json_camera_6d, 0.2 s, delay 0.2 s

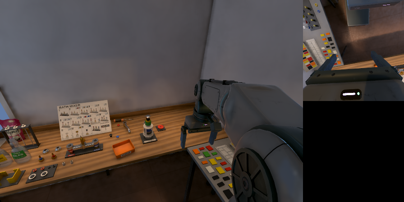R 182 166 535, 0 89 45, -99 7 -15, 110. Base. Camera 839, 0 -89 -45
{"arm": {"position": [0.182, 0.166, 0.535], "rotation": [0.165, 0.447, -0.879, -0.986, 0.075, -0.147], "gripper": 0.110}, "base": [0.000, 0.000, 0.000]}

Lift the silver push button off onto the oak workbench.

{"arm": {"position": [0.182, 0.166, 0.534], "rotation": [0.165, 0.447, -0.879, -0.986, 0.074, -0.148], "gripper": 0.110}, "base": [0.108, 0.000, -0.001]}
